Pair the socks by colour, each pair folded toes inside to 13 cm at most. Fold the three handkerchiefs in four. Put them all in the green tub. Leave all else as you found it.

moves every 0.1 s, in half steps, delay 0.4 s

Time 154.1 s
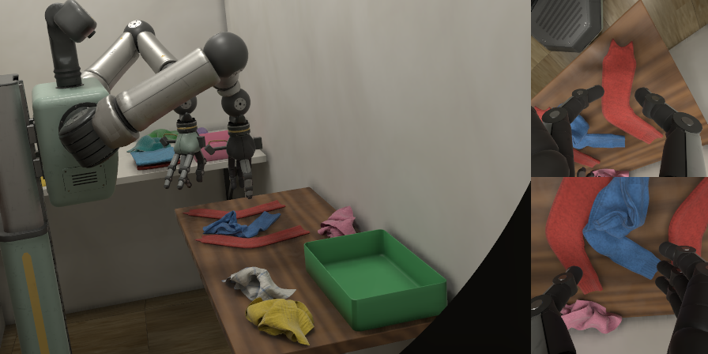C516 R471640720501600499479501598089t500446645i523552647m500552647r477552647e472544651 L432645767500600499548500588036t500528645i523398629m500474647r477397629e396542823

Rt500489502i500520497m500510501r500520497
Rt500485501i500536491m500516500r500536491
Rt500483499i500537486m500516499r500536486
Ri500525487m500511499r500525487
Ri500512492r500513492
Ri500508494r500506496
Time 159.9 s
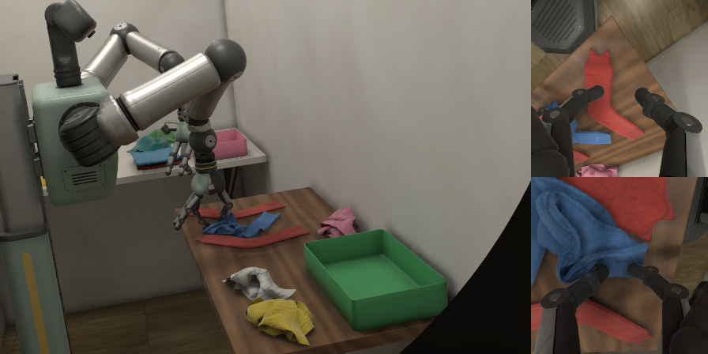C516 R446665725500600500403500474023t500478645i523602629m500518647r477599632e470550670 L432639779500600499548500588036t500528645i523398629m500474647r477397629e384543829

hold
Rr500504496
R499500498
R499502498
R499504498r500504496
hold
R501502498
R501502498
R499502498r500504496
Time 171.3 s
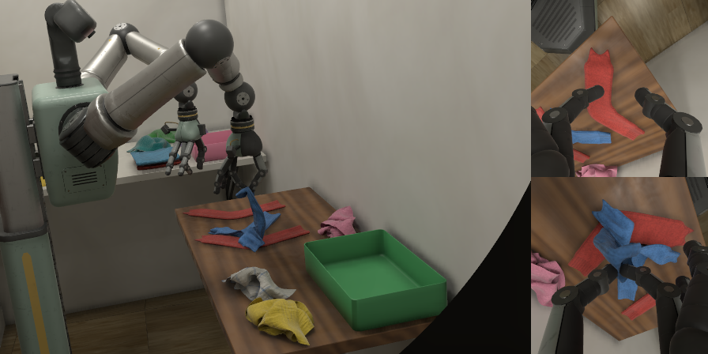C516 R475633693499600500405499532000t500489644i523578645m500507645r477578645e465535622 L432639779500600499548500588036t500528645i523398629m500474647r477397629e384543829

R510500455498528499500
R508500463498526499500
R508502471500526500500
R508504477500524500500e494504484
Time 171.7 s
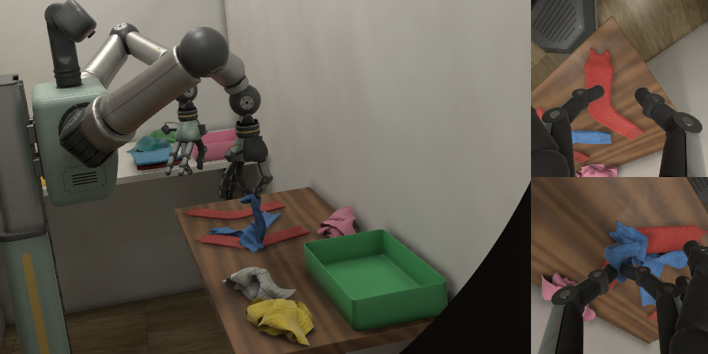C516 R479634681499600500414499551000t500489644i523578645m500507645r477578645e463539611 L432639779500600499548500588036t500528645i523398629m500474647r477397629e384543829

R507508481500522500500
R508512484501520498500
R510520486498520499500
R512524487498520499500
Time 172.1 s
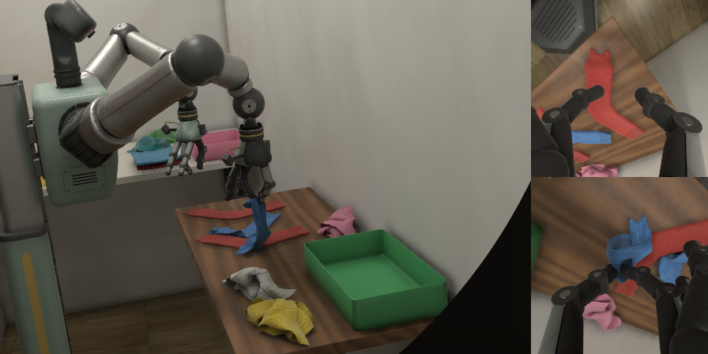C516 R481634673499600500426499567000t500489644i523578645m500507645r477578645e461541605 L432639779500600499548500588036t500528645i523398629m500474647r477397629e384543829

R513524489500520500500
R512526493500520500500
R514526495501518498500
R513524497501518498500
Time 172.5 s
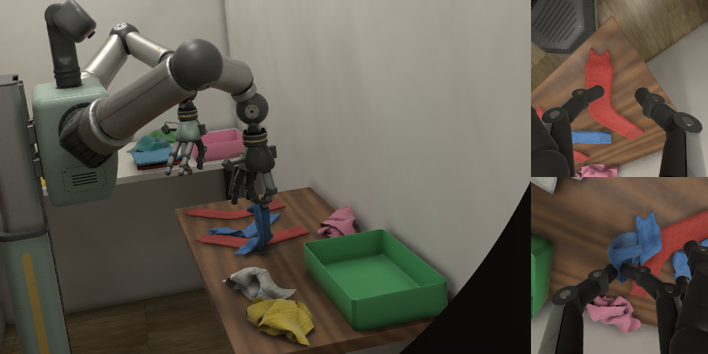C516 R483638670499600500437500578000t500489644i523578645m500507645r477578645e462543604 L432639779500600500548500588036t500528645i523398629m500474647r477397629e384543829

R510520501500514500500
R510518503500508500500
R512518503500504500500
R512518503500504500500
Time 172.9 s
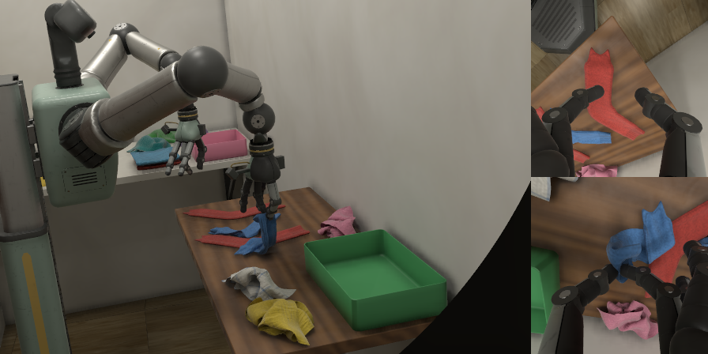C516 R487644669500600500449500586000t500489644i523578645m500507645r477578645e463547604 L432639779500600500548500588036t500528645i523398629m500474647r477397629e384543829

R514516504
R514514504501502498500
R514514504e509502515
R513514505500502500500
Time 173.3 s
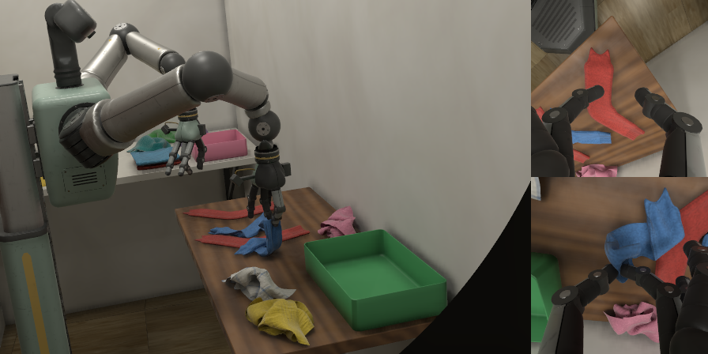C516 R489648669499600500455500589000t500489644i523578645m500507645r477578645e466549606 L432639779500600500548500588036t500528645i523398629m500474647r477397629e384543829

R515514506500502500500
R515516504
R515514504501502498500
R515512504e510518509
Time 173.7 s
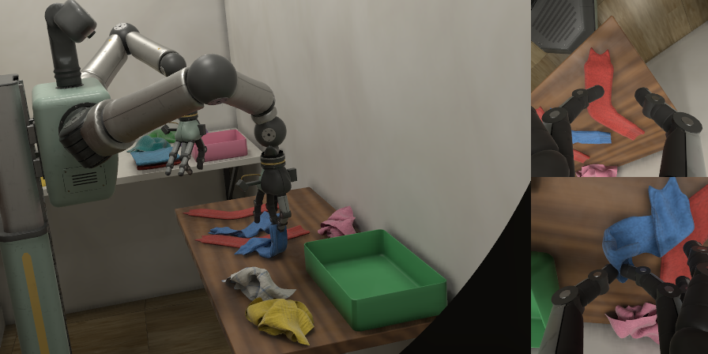C516 R493652670500600500456500590000t500489644i523578645m500507645r477578645e467550608 L432639779500600500548500588036t500528645i523398629m500474647r477397629e384543829

R514512504500502500500e511524507
R515512504e511522507
R515510506500502500500
R515510506
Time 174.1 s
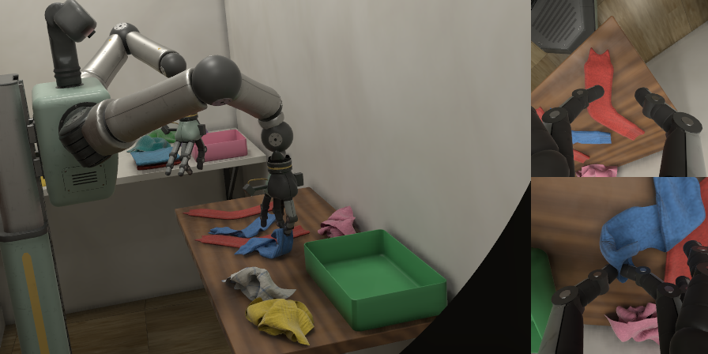C516 R496655672500600500457500590000t500489644i523578645m500507645r477578645e469553610 L432639779500600500548500588036t500528645i523398629m500474647r477397629e384543829

R515510504501502498500
R515510504
R515508504500502500500
R513508505
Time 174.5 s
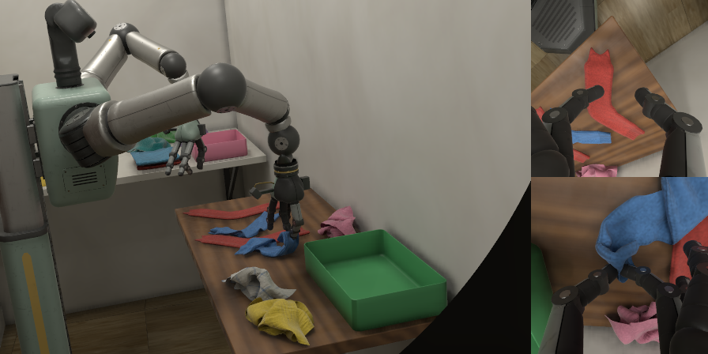C516 R500658673499600500459500591000t500489644i523578645m500507645r477578645e471556612 L432639779500600500548500588036t500528645i523398629m500474647r477397629e384543829

R513508505500502500500
R514508504
R514506504
R512506503
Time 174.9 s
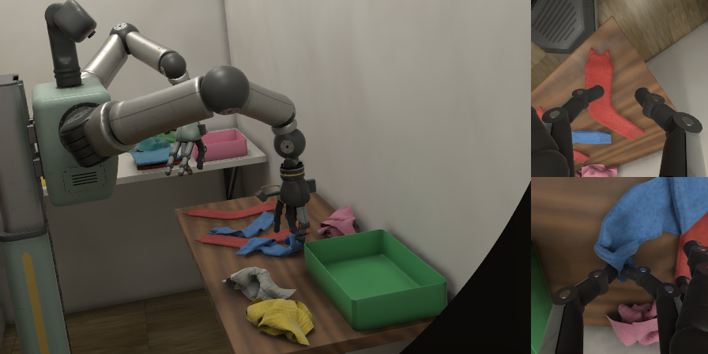C516 R504660674499600500460500592000t500489644i523578645m500507645r477578645e473558615 L432639779500600500548500588036t500528645i523398629m500474647r477397629e384543829

R512506503501502498500
R512504503
R510502503
R508502502
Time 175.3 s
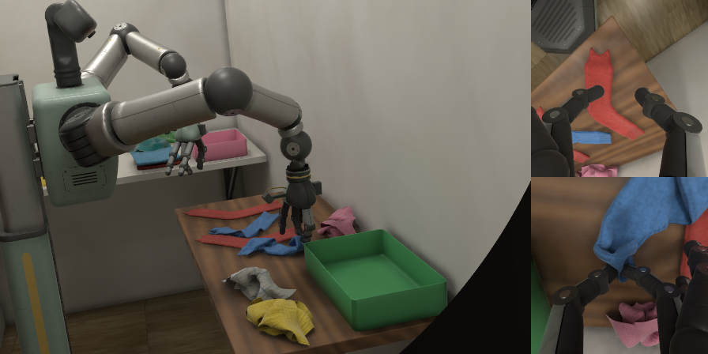C516 R507662675499600500460500592000t500489644i523578645m500507645r477578645e474559617 L432639779500600500548500588036t500528645i523398629m500474647r477397629e384543829

R504502501
hold
hold
R498498499
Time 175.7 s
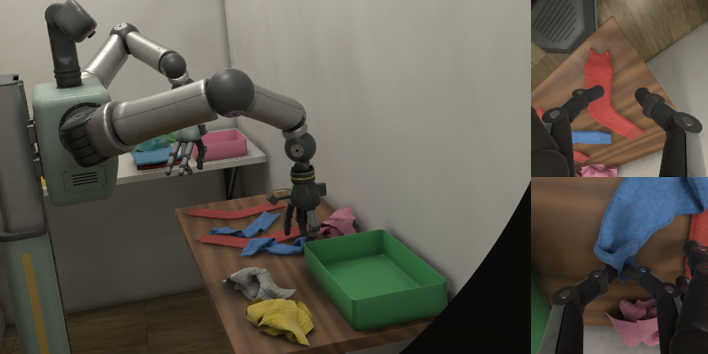C516 R510663676500600500461500592000t500489644i523578645m500507645r477578645e475560619 L432639779500600500548500588036t500528645i523398629m500474647r477397629e384543829

hold
hold
hold
R498498501
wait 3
R494486498500498500500
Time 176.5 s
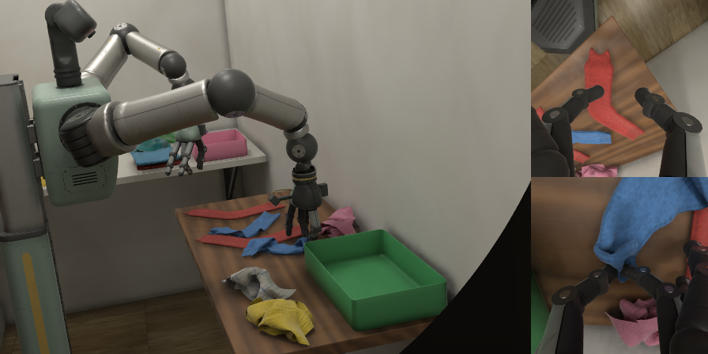C516 R510664676500600500461500592000t500489644i523578645m500507645r477578645e475560619 L432639779500600500548500588036t500528645i523398629m500474647r477397629e384543829

R488474499500494500500
R484464498500490500500
R482460497500488500500
R480456499500486500500e489472495
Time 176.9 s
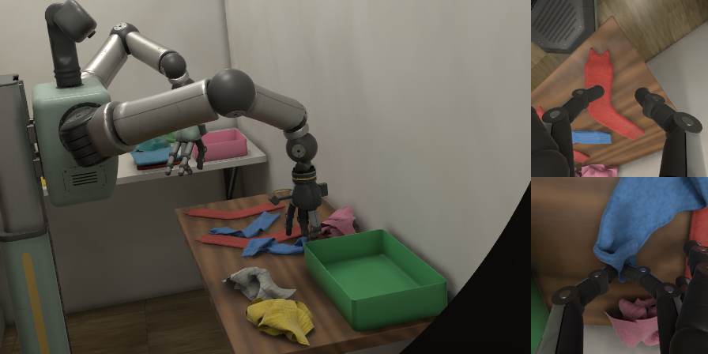C516 R509662676500600500460500592000t500489644i523578645m500507645r477578645e474559619 L432639779500600499548500588036t500528645i523398629m500474647r477397629e384543829

R478452498499486502500e487468495
R475448500499484502500
R475446500500482500500
R471444499500482500500
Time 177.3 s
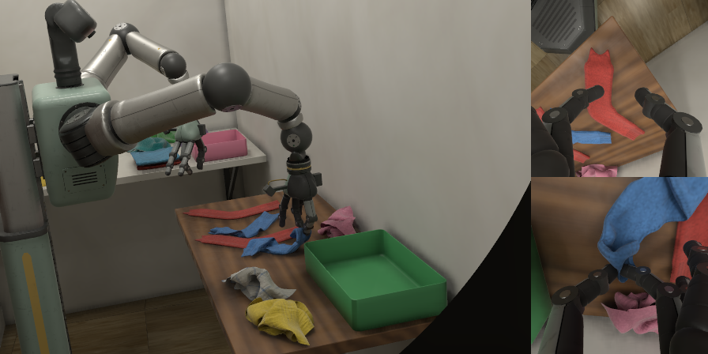C516 R506655676500600500453500588000t500489644i523578645m500507645r477578645e472554616 L432639779500600500548500588036t500528645i523398629m500474647r477397629e384543829

R469442498500482500500
R469442500500480500500
R467442500501478502500
R465442499499478502500e481466493
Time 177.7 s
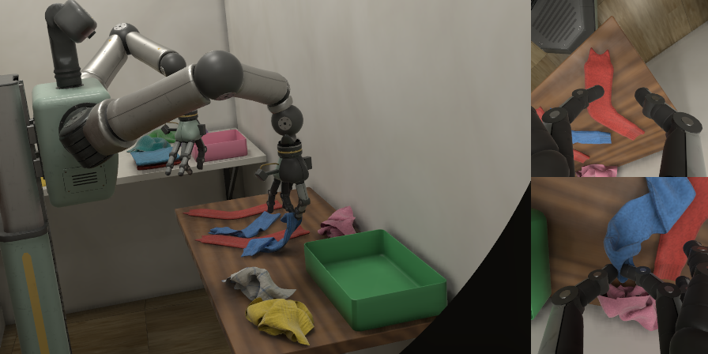C516 R501643676500600500442500581000t500489644i523578645m500507645r477578645e469548614 L432639779500600499548500588036t500528645i523398629m500474647r477397629e384543829

R465442501500478500500e474454497
R465446501500478500500e469450500
R463448501500478500500e472462497
R461448500502480501500e475474485
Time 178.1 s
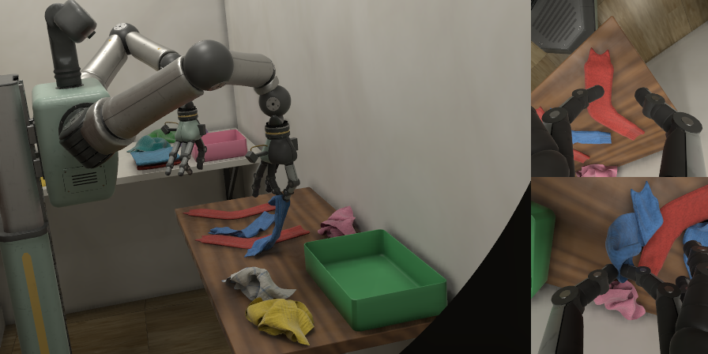C516 R494631676500600501430499571000t500489644i523578645m500507645r477578645e464542610 L432639779500600499548500588036t500528645i523398629m500474647r477397629e384543829

R461450500506480500500e475482477
R463454499509480498500e474486475
R461454500507480498500e471480478
R461456500506480500500t500506498e466474481
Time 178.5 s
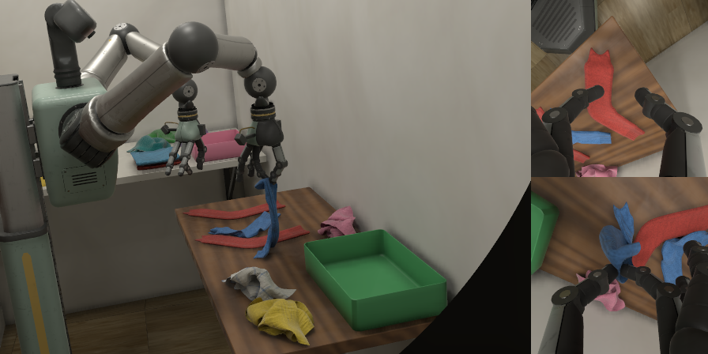C516 R486619676500600502418499557000t500490644i523578645m500507645r477578645e458533608 L432639779500600499548500588036t500528645i523398629m500474647r477397629e384543829

R460458502506482500500e468478481
R462462503507482498500e474490479
R465464501507482498500e479496478
R465468501506484500500e482496481
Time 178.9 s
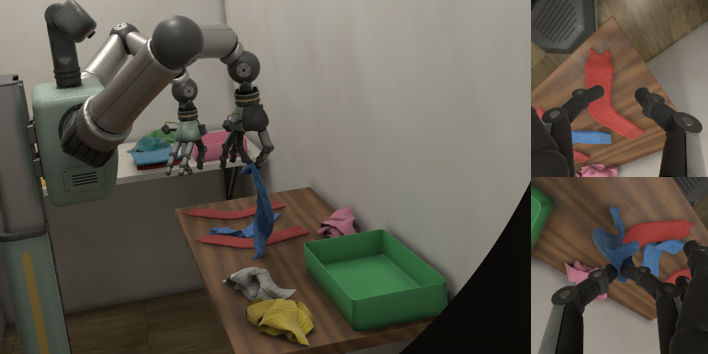C516 R479610676501600506411498546000t500490644i523578645m500507645r477578645e450529603 L432639779500600500548500588036t500528645i523398629m500474647r477397629e384543829

R467470502506484500500e484496483
R467474502506484500500m500490496
R468476502504486499500
R470478503504488499500
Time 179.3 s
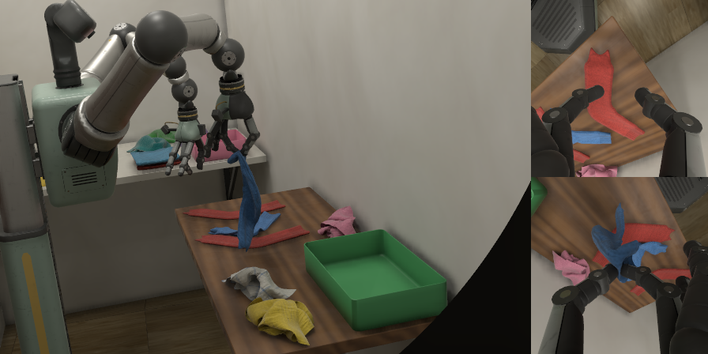C516 R471603677501599511406498534000t500490644i523578645m500508645r477578645e445527598 L432639779500600499548500588036t500528645i523398629m500474647r477397629e384543829

R475480502504490499500t500507497e497508489
R477484500504490501500
R482488499502492501500
R487492501502496501500
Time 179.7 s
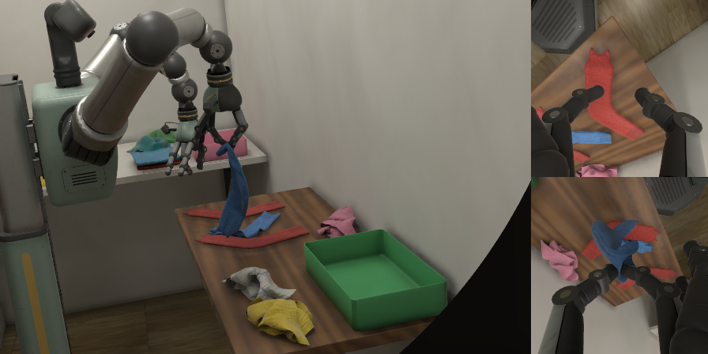C516 R465598678501599515403497524000t500490644i523578645m500507645r477578645e442527594 L432639779500600499548500588036t500528645i523398629m500474647r477397629e384543829

hold
R498500499
hold
hold
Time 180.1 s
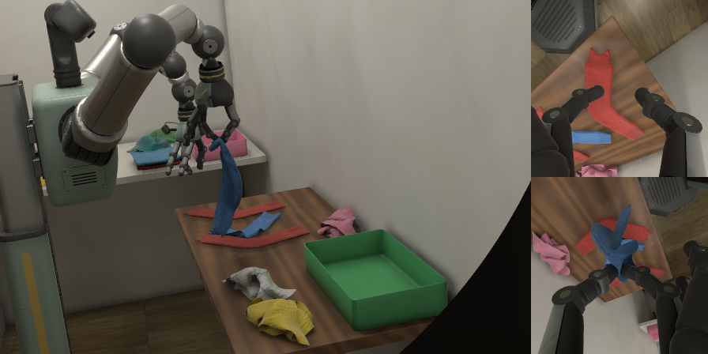C516 R461595678500598517402497518000t500490644i523578645m500507645r477578645e441528592 L432639779500600500548500588036t500528645i523398629m500474647r477397629e384543829

hold
hold
hold
hold
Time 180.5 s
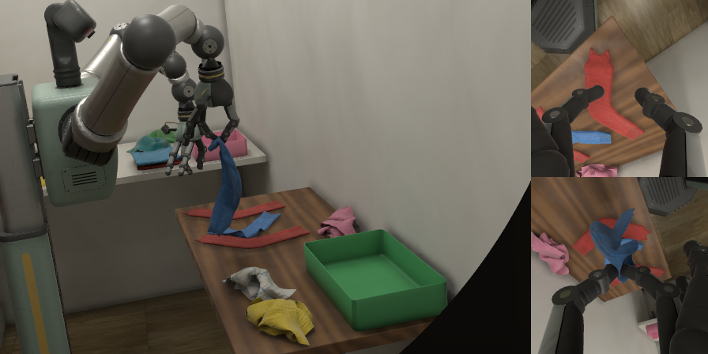C516 R461596678500598518402497518000t500490644i523578645m500507645r477578645e441528592 L432639779500600500548500588036t500528645i523398629m500474647r477397629e384543829

hold
hold
hold
hold
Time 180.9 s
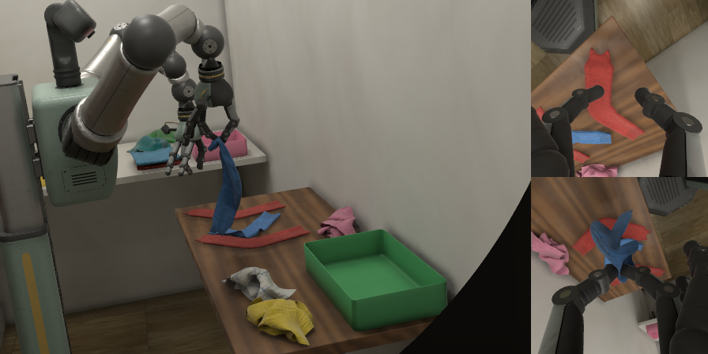C516 R461595678500598518402497518000t500490644i523578645m500507645r477578645e441528592 L432639779500600500548500588036t500528645i523398629m500474647r477397629e384543829

hold
hold
hold
hold
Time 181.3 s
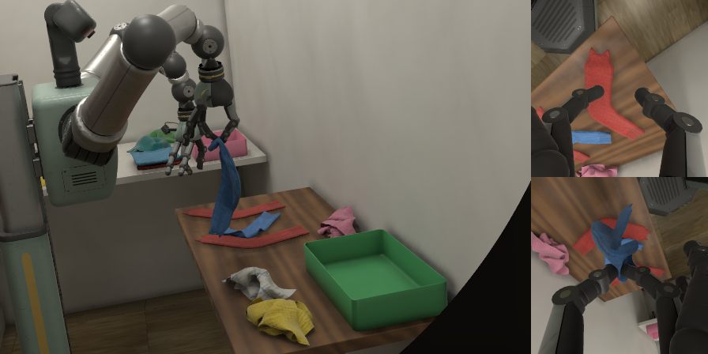C516 R461595678500598518402497518000t500490644i523578645m500507645r477578645e441528592 L432639779500600500548500588036t500528645i523398629m500474647r477397629e384543829

hold
hold
hold
hold
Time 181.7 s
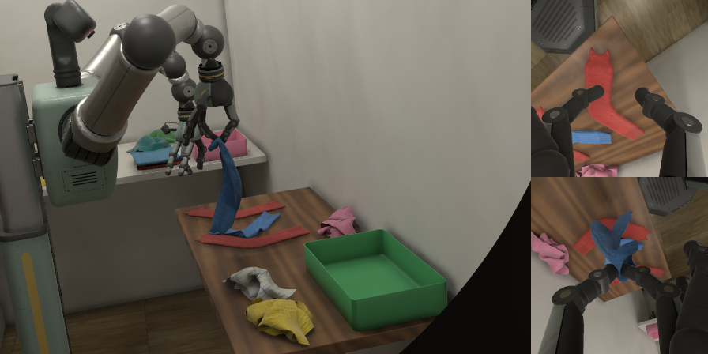C516 R461595678500598517402497518000t500490644i523578645m500507645r477578645e441528592 L432639779500600500548500588036t500528645i523398629m500474647r477397629e384543829

hold
hold
hold
hold
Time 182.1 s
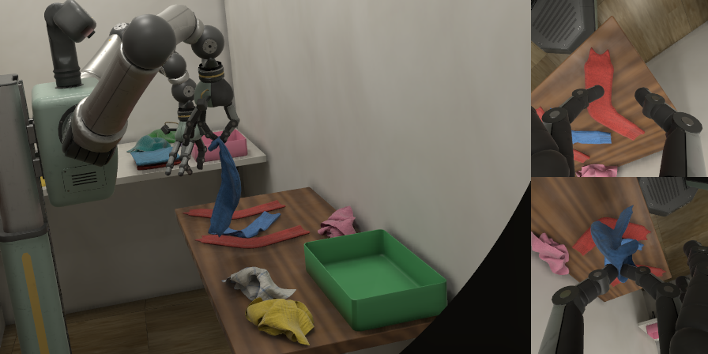C516 R461595678500598517402497518000t500490644i523578645m500507645r477578645e441528592 L432639779500600500548500588036t500528645i523398629m500474647r477397629e384543829

hold
hold
R496498499500504500500
R495500497500510500500
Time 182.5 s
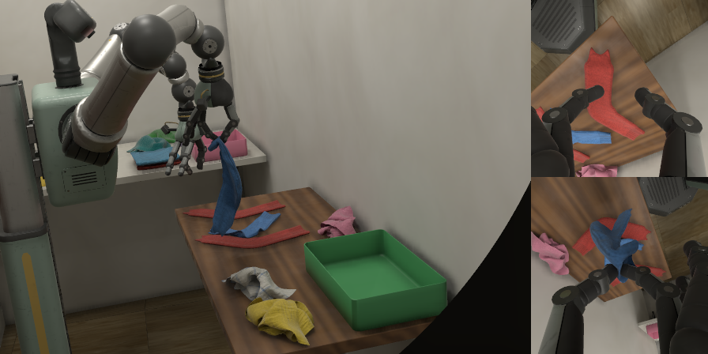C516 R461595678500598517402497518000t500490644i523578645m500507645r477578645e441528592 L432639779500600500548500588036t500528645i523398629m500474647r477397629e384543829

R493500496499514502500
R493500494499516502500
R493500494499518504500
R491502494499522504500
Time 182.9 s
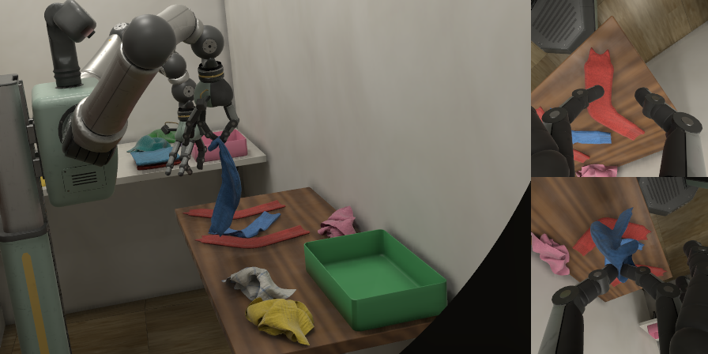C516 R461596678500598517402497522000t500490644i523578645m500507645r477578645e441528592 L432639779500600500548500588036t500528645i523398629m500474647r477397629e384543829

R491502494499524504500
R491502494501524504500
R489502493501524504500
R489502493499526504500
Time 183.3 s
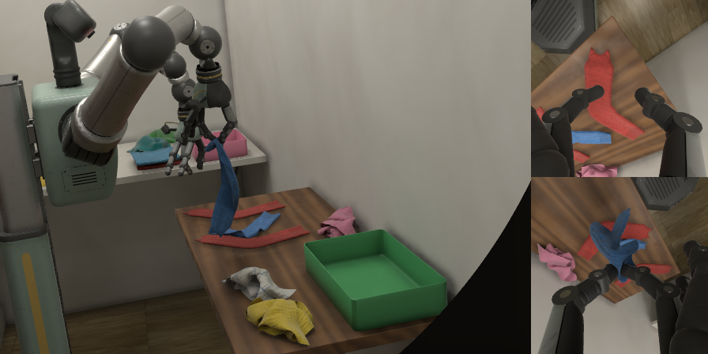C516 R460596677501599517407494537000t500490644i523578645m500507645r477578645e441529591 L432639779500600500548500588036t500528645i523398629m500474647r477397629e384543829

R489502493499528504500e495498497
R489502493499530504500e493500494
R490502491498530506500e495502495
R490502491500530506500
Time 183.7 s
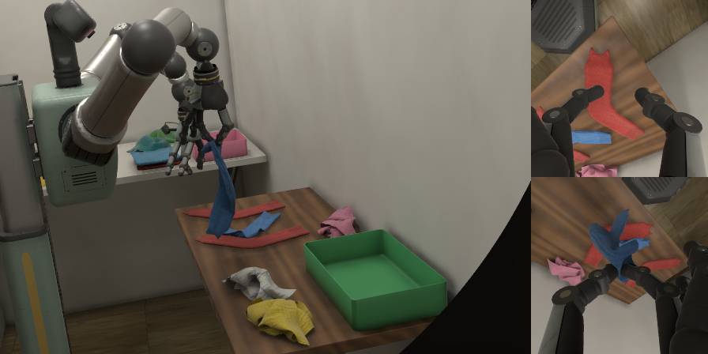C516 R458597675501599517415492552000t500490644i523578645m500507645r477578645e441530590 L432639779500600500548500588036t500528645i523398629m500474647r477397629e384543829

R488502491500530506500
R488502491498530506500
R487502493499532504500
R489502493499532504500
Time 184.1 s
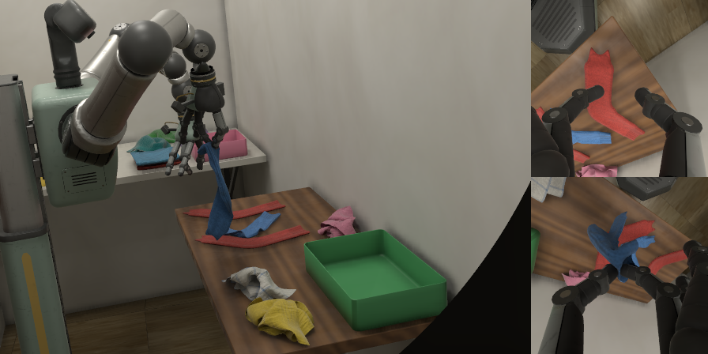C516 R456597674501599516429489570000t500490644i523578645m500507645r477578645e439531588 L432639779500600499548500588036t500528645i523398629m500474647r477397629e384543829

R489502493498530506500
R490502491500530506500
R490502491501530504500
R488502491499530504500e495500495
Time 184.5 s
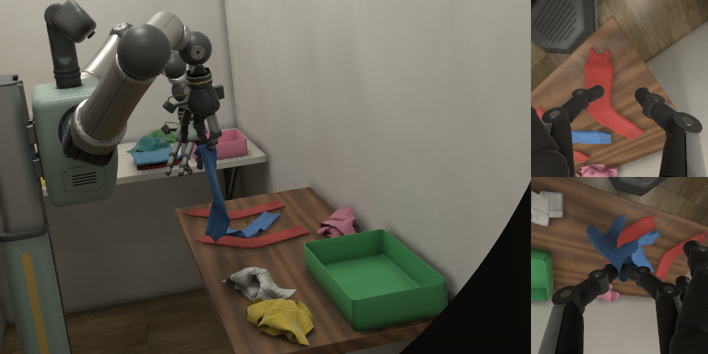C516 R454598672501599516448487584000t500490644i523578645m500507645r477578645e439532587 L432639779500600500548500588036t500528645i523398629m500474647r477397629e384543829

R487502493498528506500e495496497
R489502495498526506500
R491502494499526504500
R491502494499526504500
